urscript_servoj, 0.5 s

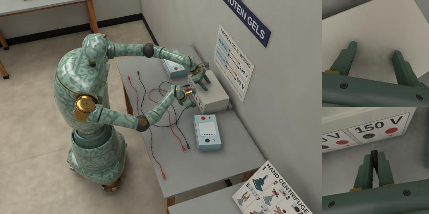R joints 82 5 -67 67 63 -82 -120, 701 23 54, 55 21 -81, 35 -94 -1, 10. L joints 94 18 -70 55 79 -68 -143, 790 129 126, 62 -21 -76, -32 -95 0, 60. Torso joints 206. Base. Camera 561 -1222 1495, -3 65 -76, 100 4 -1
servoj([1.4229, 0.0818, -1.1645, 1.1639, 1.1006, -1.4242, -2.0911]) # right
rq_move(231) # right
servoj([1.6366, 0.3108, -1.2296, 0.9590, 1.3817, -1.1926, -2.4952]) # left
rq_move(116) # left
set_torso([0.206])
set_base([0.000, 0.000, 0.0000])

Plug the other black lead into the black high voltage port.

servoj([1.4359, 0.0348, -1.1664, 1.0651, 1.0880, -1.3724, -2.1413]) # right
rq_move(254) # right
servoj([1.6276, 0.2895, -1.2327, 0.9097, 1.3801, -1.1753, -2.5261]) # left
rq_move(115) # left
set_torso([0.205])
set_base([0.000, 0.000, -0.0004])
